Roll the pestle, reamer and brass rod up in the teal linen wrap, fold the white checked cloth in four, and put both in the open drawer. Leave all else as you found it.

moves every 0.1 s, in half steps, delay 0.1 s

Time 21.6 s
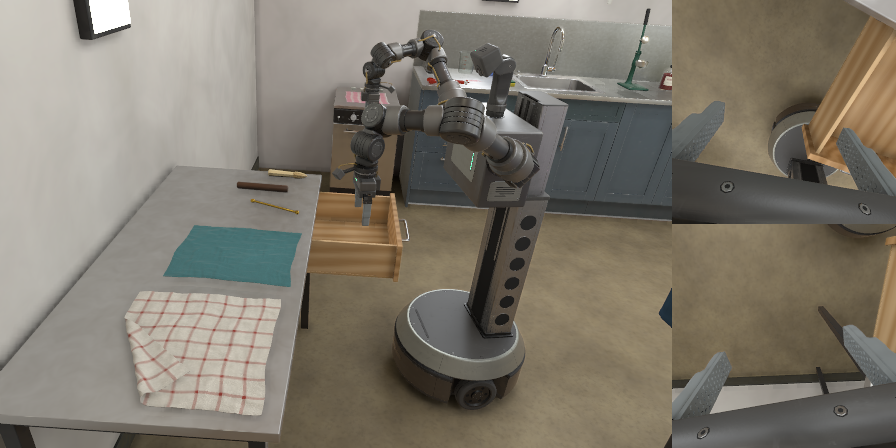C529 R548661790500600500514500401110e606581809 L530671581500600500486500599110e586588556

hold
R500496500 L500498500
R500490500e500490500 L500490500e500490500
R500478500e500478500 L500478500e500478500
R500468500e500466500 L500466500e500466500
R502458499e500460500 L502458499e500460500
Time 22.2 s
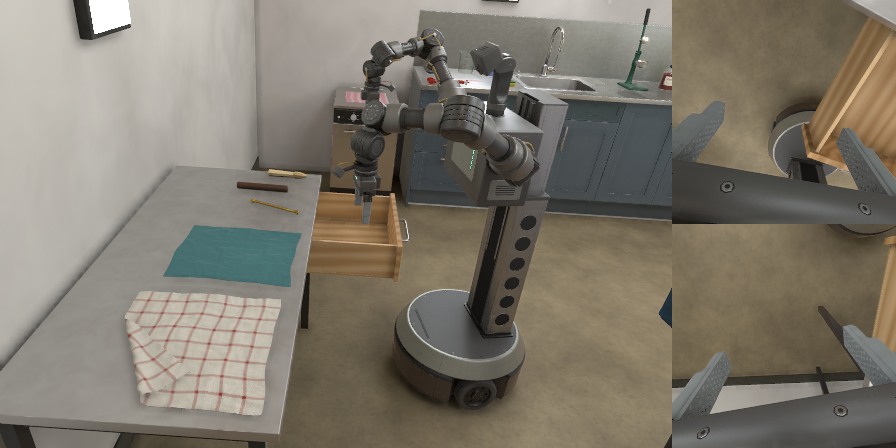C529 R547658790500600500514500401110e606578809 L530668581500600500486500599110e586585556

R502448499e501452497 L500448500e503454501
R500446500e501450497 L500446500e503452501
R500448500e501450497 L500448500e501450502
R500452500e500454500 L502454499e500452500
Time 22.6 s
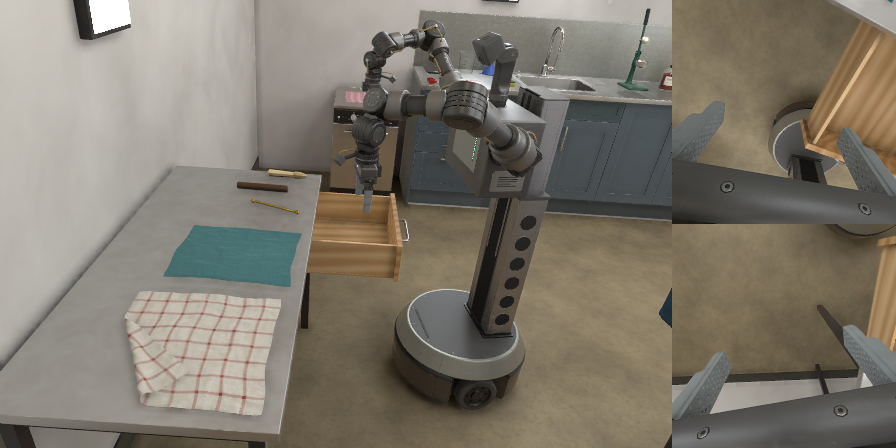C529 R548648790500600500514500401110e606568808 L530658581500600500486500599110e586575557

R500454500e500454500 L500454500e500454500
R500454500e500454500 L500454500e500454500
R500454500e500454500 L500452500e500454500
R500456500e500456500 L502456499e500456500
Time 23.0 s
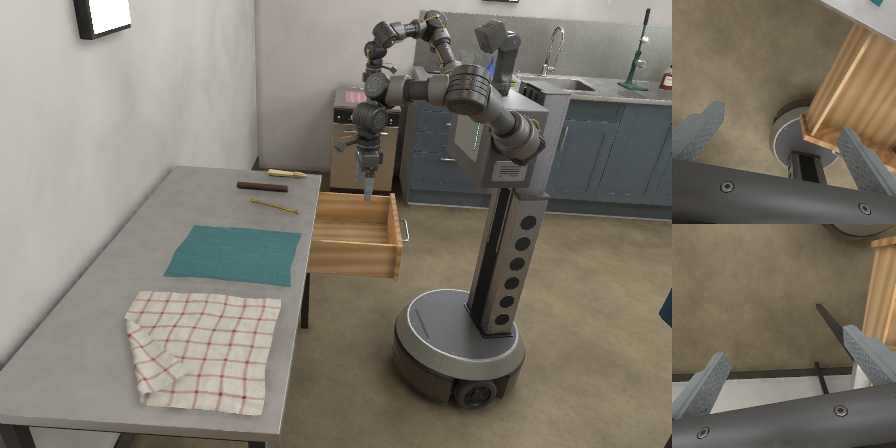C529 R548637790500600500514500401110e606559808 L530648581500600500486500599110e586566557

R500458500e500458500 L502460499e499458498
R500458500e500458500 L500458500e500458500
R500458500e500458500 L500456500e500456500
R502460499e500458500 L500458500e500458500
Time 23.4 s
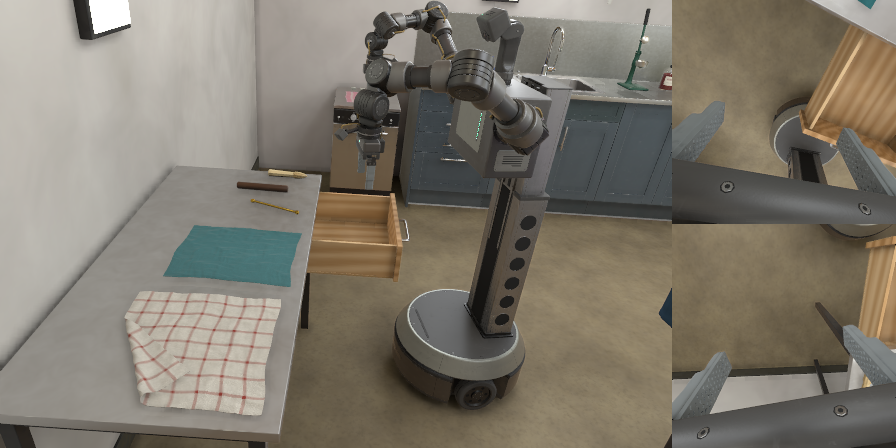C529 R547629790500600500514500401110e606550808 L530639581500600500486500599110e586557557

R502458499e500458500 L500458500e500458500
R500458500e500458500 L500460500e500458500
R500458500e498458501 L500458500e500458500
R500456500e500456500 L500456500e500456500
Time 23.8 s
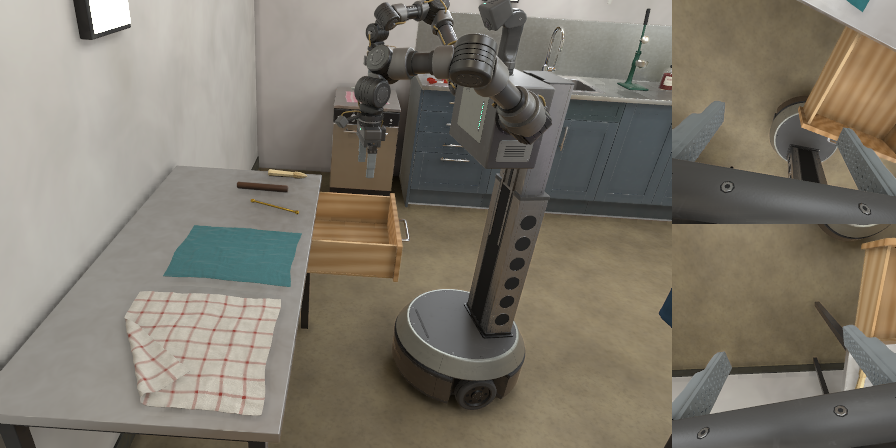C529 R548621790500600500514500401110e606542808 L530632581500600500486500599110e586549557

R500454500e500456500 L500454500e500456500
R500456500e500456500 L502458499e500456500
R502458499e500458500 L502458499e499458498
R502458499e500458500 L500458500e499458498
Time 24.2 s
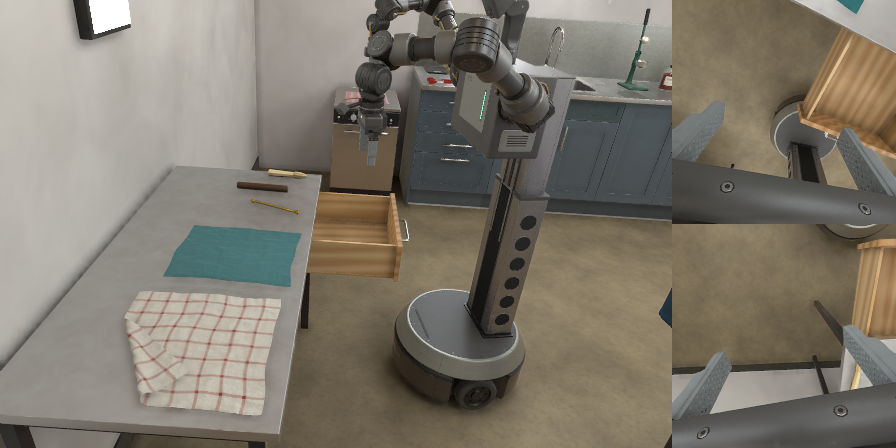C529 R548612790500600500514500401110e606533808 L530622581500600500486500599110e586540557

R500462500e499460503 L500462500e497460499
R500472500e496468506 L500474500e497466497
R500484500e497480503 L500484500
hold
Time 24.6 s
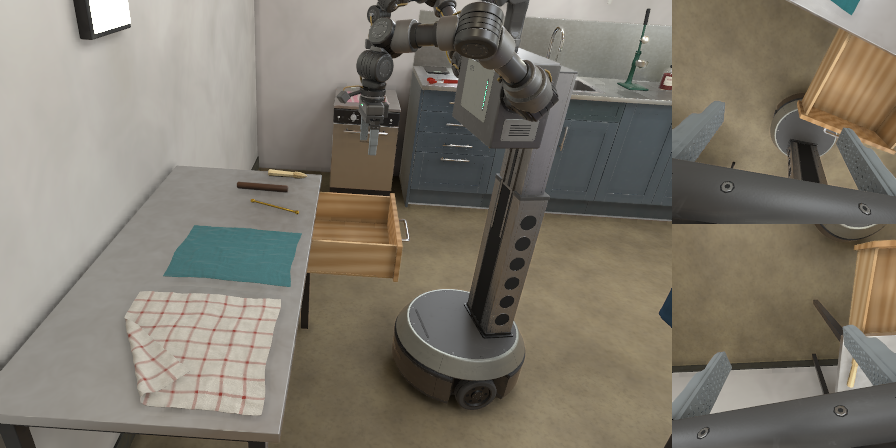C529 R548606790500600500514500401110e606526809 L530617581500600500486500599110e585533556

hold
hold
hold
hold
B500500502
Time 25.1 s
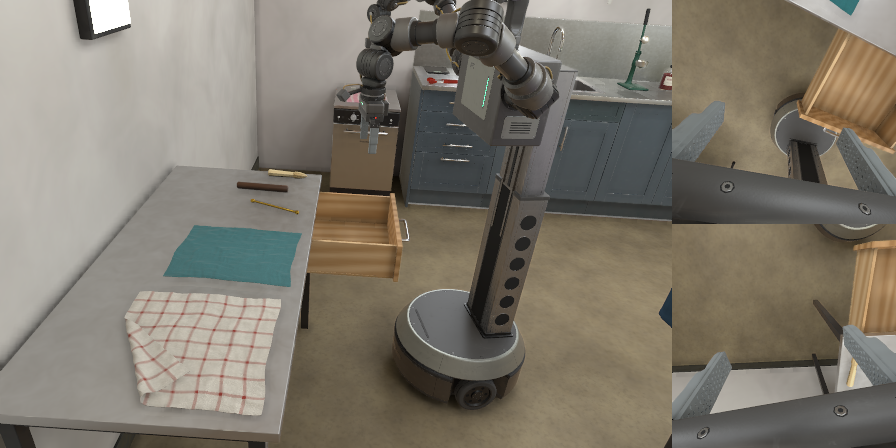C529 R548606790500600500514500401110e606526809 L530616581500600500486500599110e586533556

B501500509
B503500519
R499500496 L500500496 B504500530
B506500540
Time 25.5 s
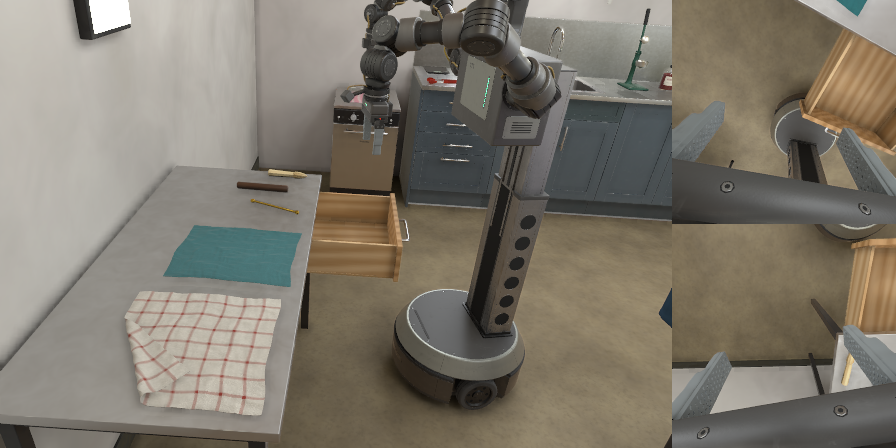C529 R541606784500600500519500402110e598526806 L534616575500600500481500598110e591533553

R498498494 B507500550
L500500496 B508500558
R499498496 L501500497 B509501565
B510501571
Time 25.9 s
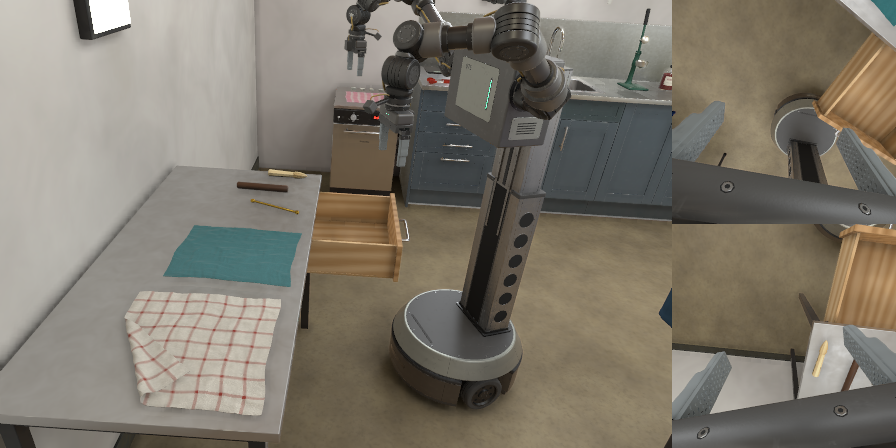C529 R517606757500600500538500407110e573526793 L552616551500600500462500593110e609533542

B510501575
L501500497 B511501576
B511501579
B511501578
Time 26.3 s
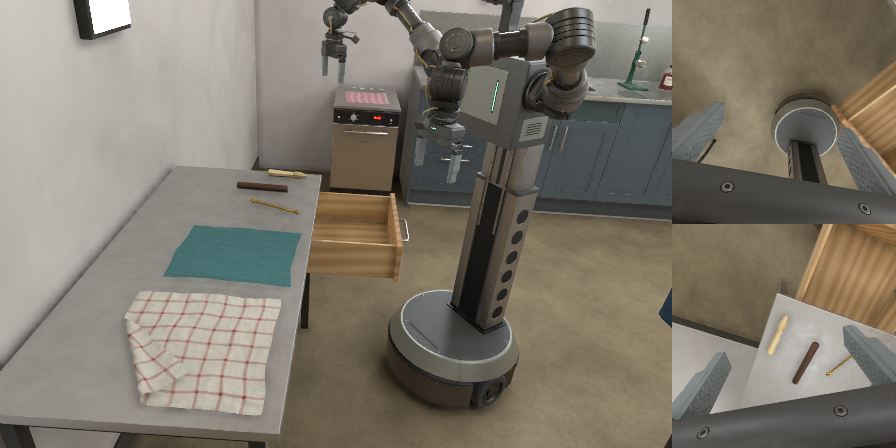C529 R497606721500600500558500419110e543526769 L579616528500600500442500581110e637533533

B511501578
B511501575
B510501570
B509501566
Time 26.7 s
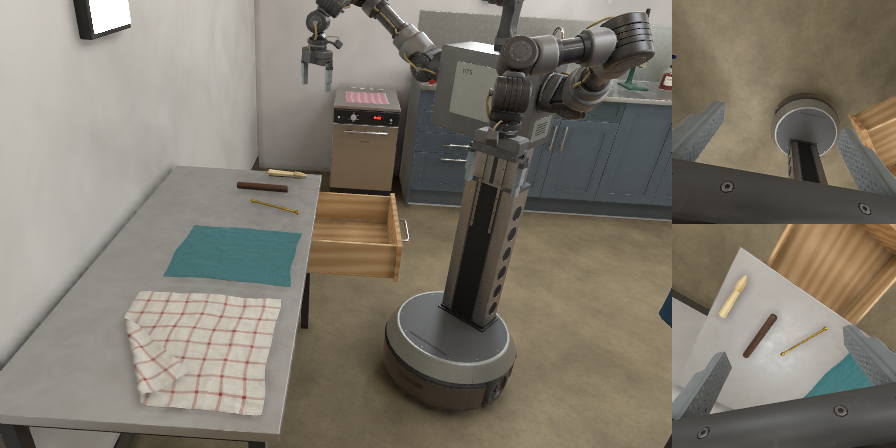C529 R486606683500600500575500434110e520526739 L610616513500600500425500566110e665533531

B508501557
B507501549
L499498503 B506500540
R500500504 B504500531
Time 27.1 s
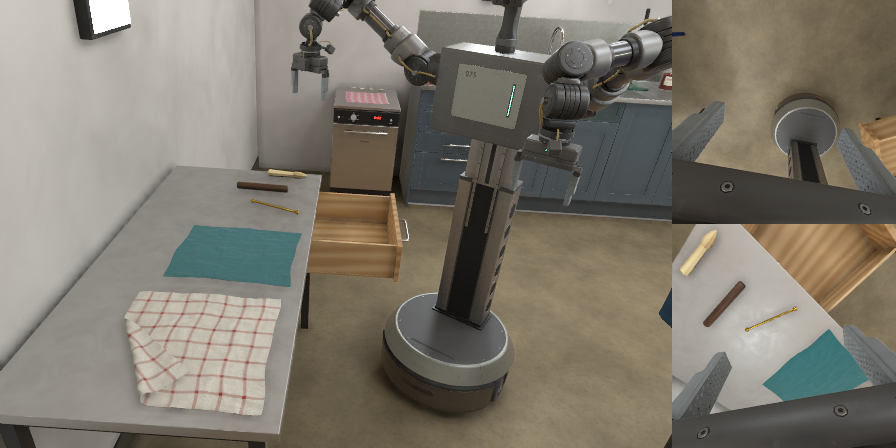C529 R484606658500600500584500445110e509526717 L630616508500600500417500555110e684533533

B503500521
R500500504 L499500503 B501500510
R500500504 L497500503 B504500504
B512500503
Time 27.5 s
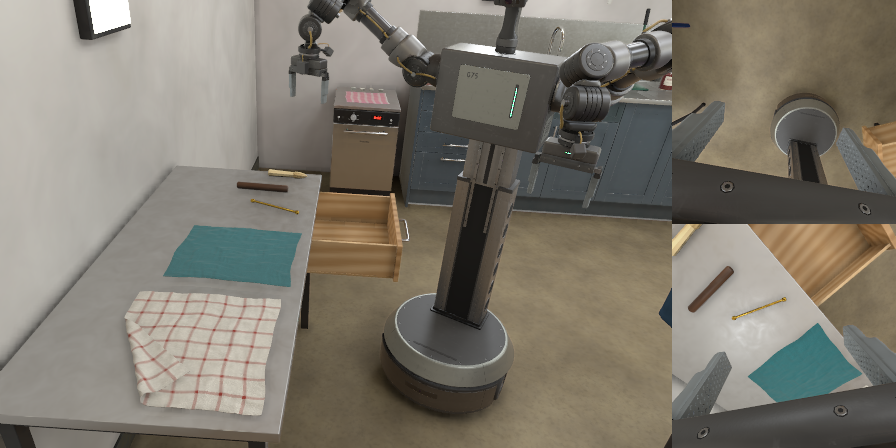C529 R484606653500600500585500447110e506526711 L634616507500600500415500553110e688534534

B523500505
L497504491 B534500507
B544501509
B553501511
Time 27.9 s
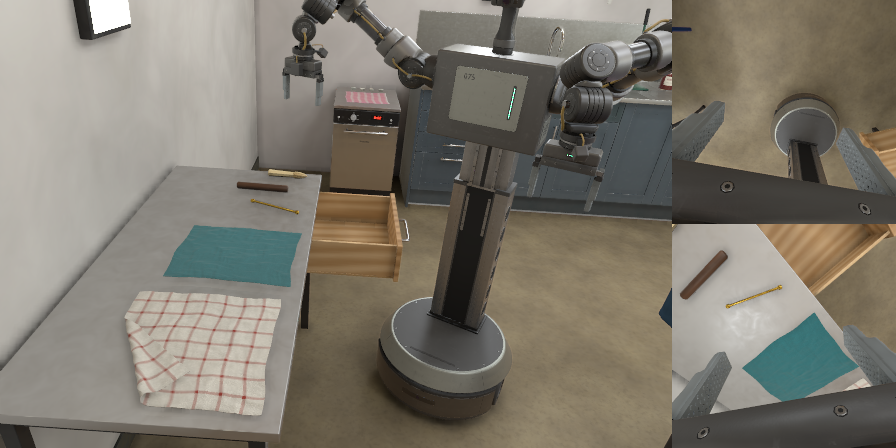C529 R477606638500600500586500450110e498526696 L630616495500600500414500551110e684533524

R499500496 B559501511
B563501512
B566501514
B566501514
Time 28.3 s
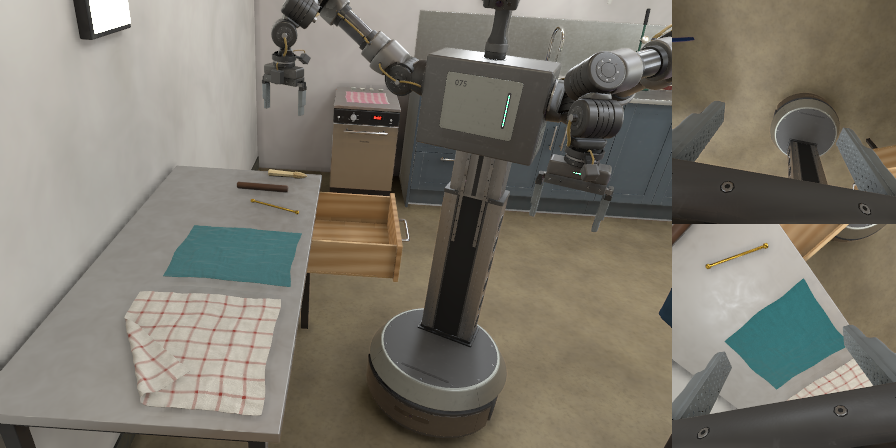C529 R465606608500600500588500453110e483526667 L623616471500600500412500547110e676533502

B564501513
B562501514
B556501512
B549500510
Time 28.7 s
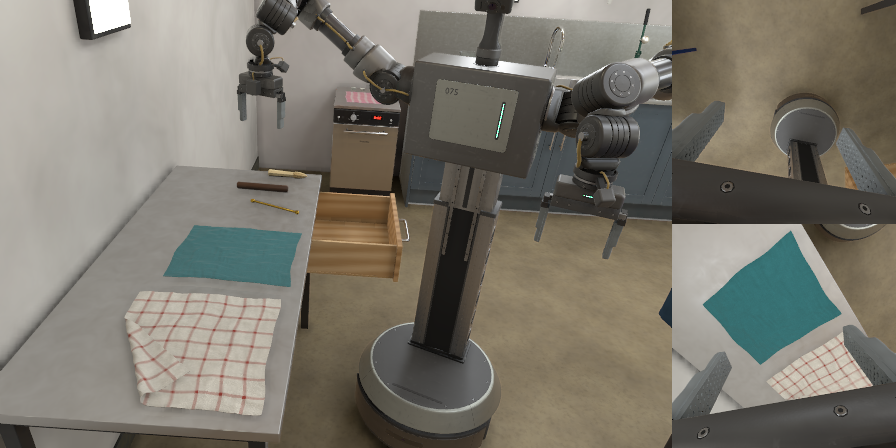C529 R452606574500600500590500457110e470526637 L617617444500600500410500543110e669533481

B540500508
B530500508
B520500506
hold
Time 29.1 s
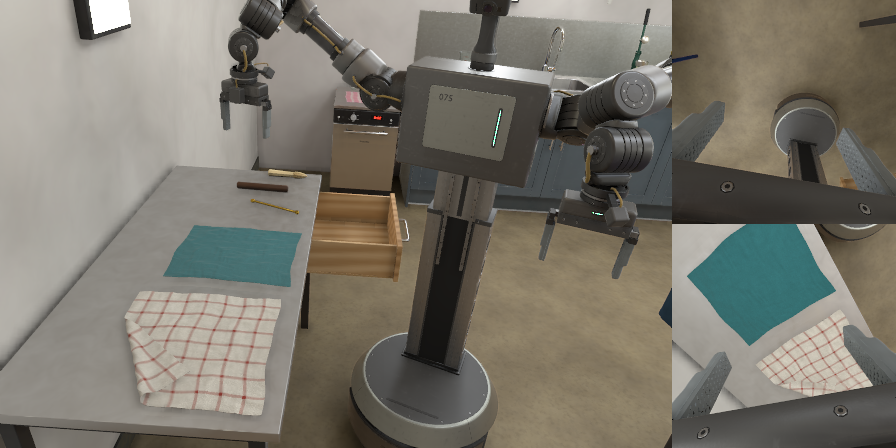C529 R448606561500600500591500459110e463526622 L614617434500600500409500542110e666533469

B503500498
B504500491
B508500482
B511500473
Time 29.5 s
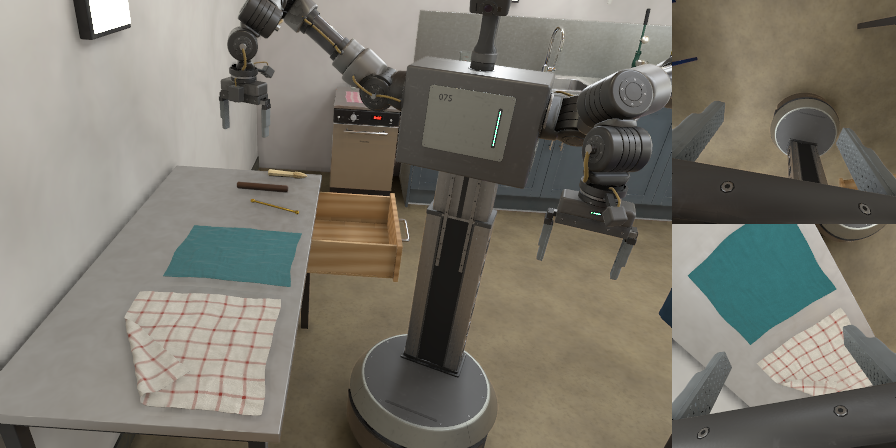C529 R447605565500600500590500456110e463526624 L611616434500600500410500544110e661533466

R493504494 L493504494 B514500465
L495502498 B518499457
R500500504 B520499450
L497498503 B523499445
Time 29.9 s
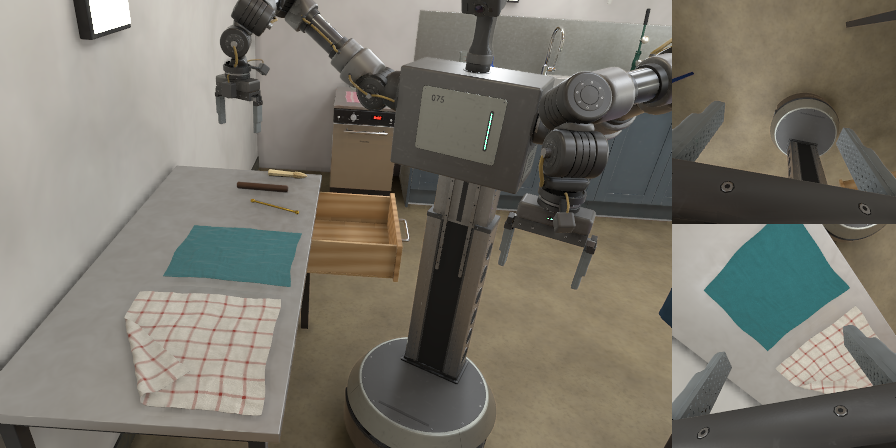C529 R441606578500600500584500445110e465526635 L586616427500600500416500555110e642533453

B525499440
B528498432
R497502499 B529498427
B532498424
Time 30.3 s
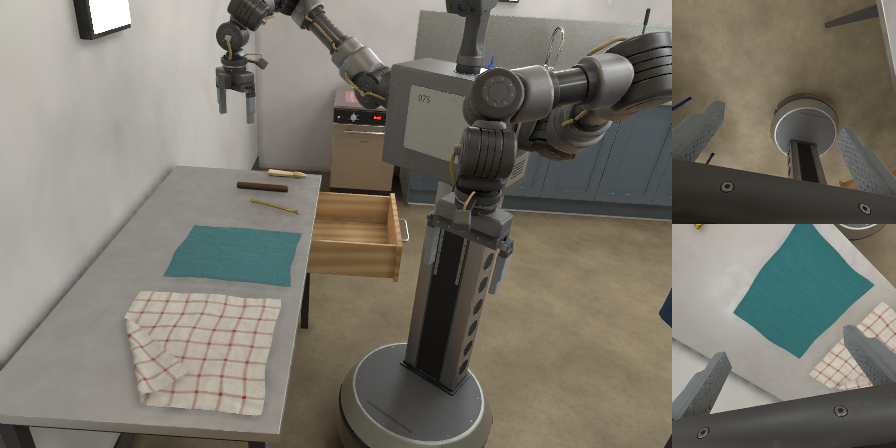C529 R436605600500600500571500430110e470526651 L548616423500600500429500570110e607534438

L497498503 B533498423
B533497419
B534497416
B534497417
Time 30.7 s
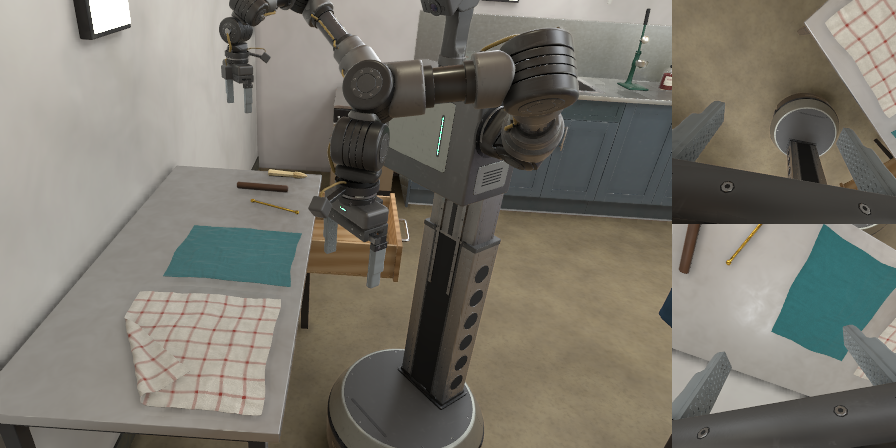C529 R435606632500600500550500413110e481527670 L496616431500600500450500587110e562533430

B535497418
B534497419
B534497420
B532497423
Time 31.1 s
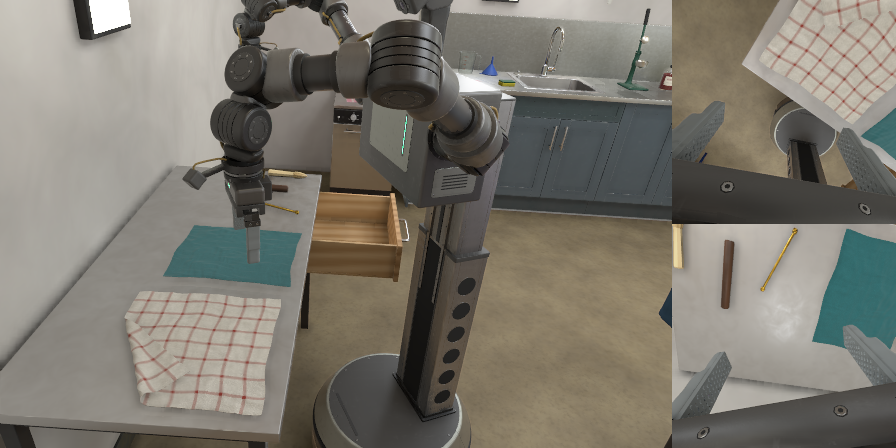C529 R442606659500600500527500404110e496527685 L451616450500600500473500596110e515533432

B531497426
B530497430
B527498437
B525498441
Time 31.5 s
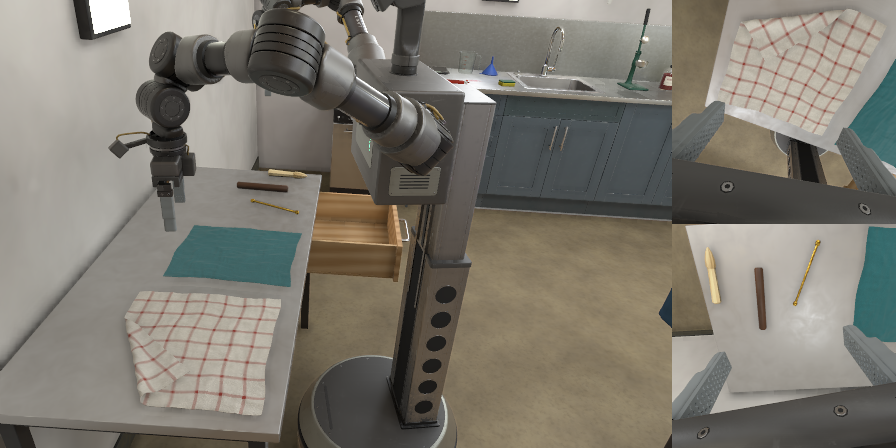C529 R452606679500600500508500400110e512527695 L422616472500600500492500600110e476533444

B523498446
B521498452
R500500500 L504498499 B518499459
B514499466
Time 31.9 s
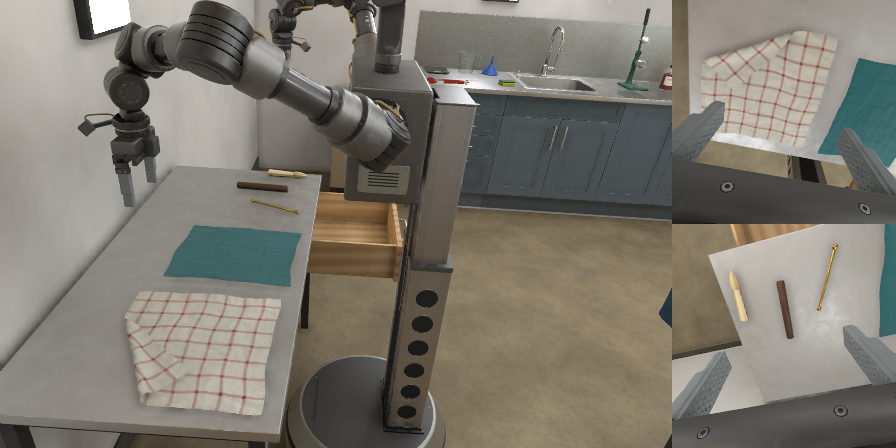C529 R462606694500600500492500400110e523527700 L400616494500600500508500600110e451533457

B510499473
R502496495 L502500495 B507499480
B504499488
R501498497 L502500495
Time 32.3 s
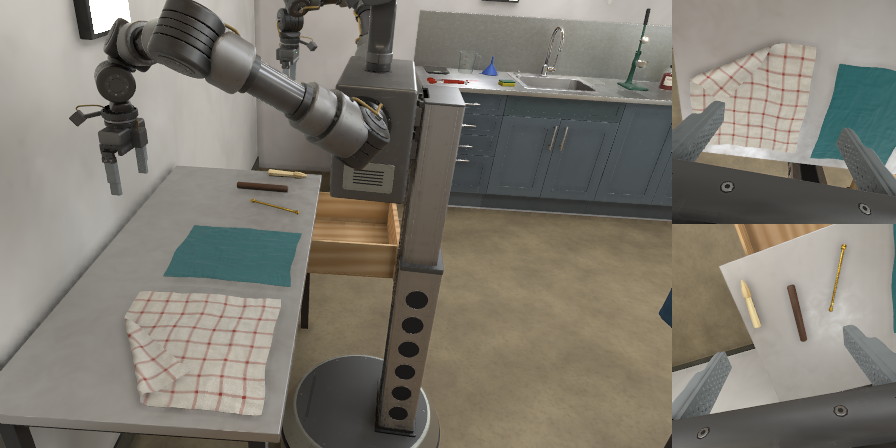C529 R466606698500600500487500401110e528526701 L394616501500600500513500599110e442533463

L501500497
hold
hold
R500500500
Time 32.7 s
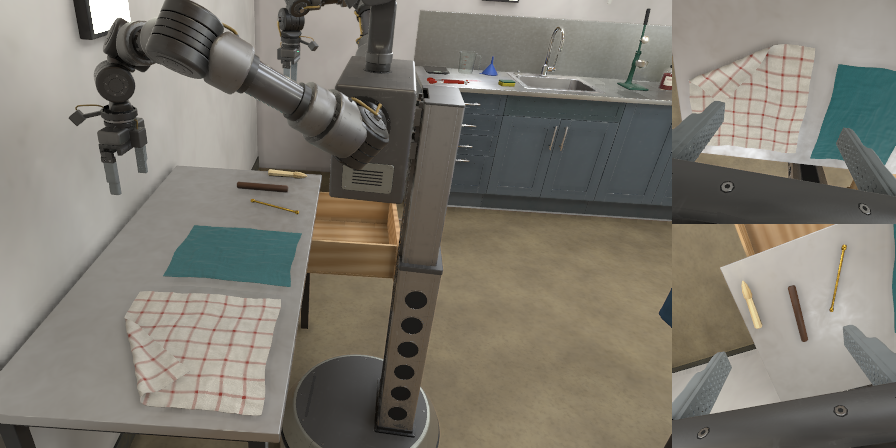C529 R467606698500600500487500401110e528526701 L395616501500600500513500599110e442534463

hold
hold
hold
B500500500
R501500502
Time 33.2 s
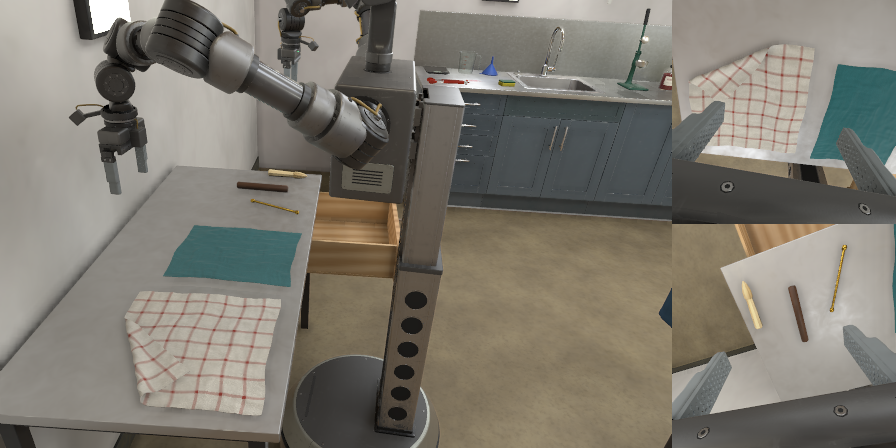C529 R467606698500600500487500401110e528526701 L394616501500600500513500599110e442534463

R502500506500498500500
R507502512499496503500
R511504519500492504500
R516508526498488505500e527512509
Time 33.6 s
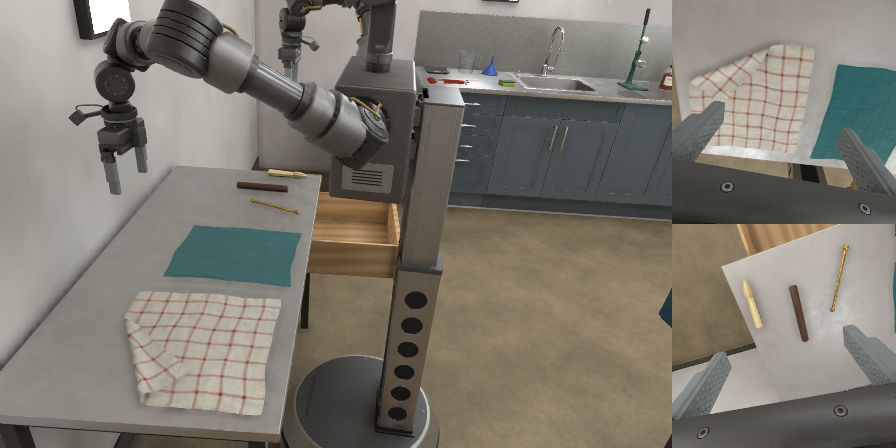C529 R468606701498600500491499400110e531528702 L394616501500600500513500599110e442534463

R519508534498484505500e531512508
R523512538498482507500e536518512
R527518543498478507500e542526516
R530524546496476508500e545532517
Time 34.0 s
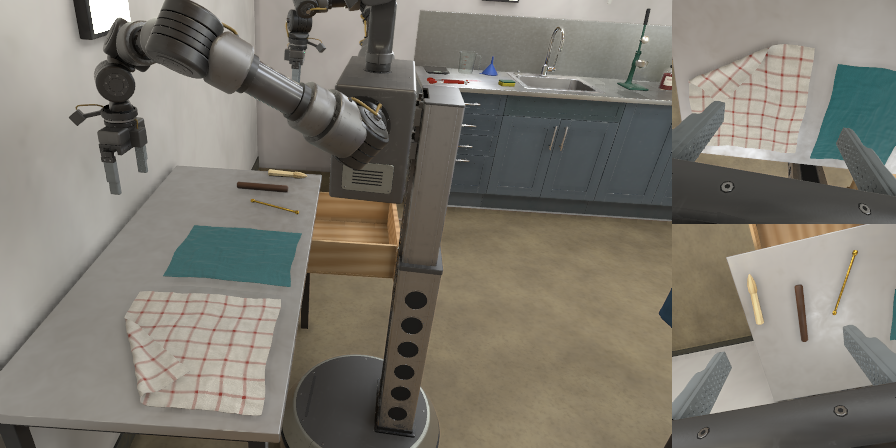C529 R473609709494600497505497400110e538531705 L394616501500600500513500599110e442533463

R533532548497472510500e545540517
R534538547497468510500
R536546544497462510500
R535556543498458511500e543560523
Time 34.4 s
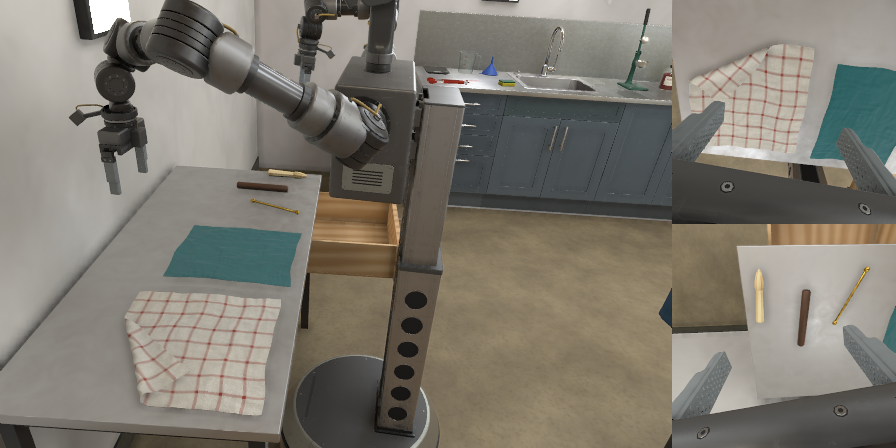C529 R479616717489599493524496403110e547540708 L394616501500600500513500599110e442534463

R531566538500454511500e539568524
R526572531500450513500e532572522
R521578522500444511500e522570520
R514584516500440513500e513572519
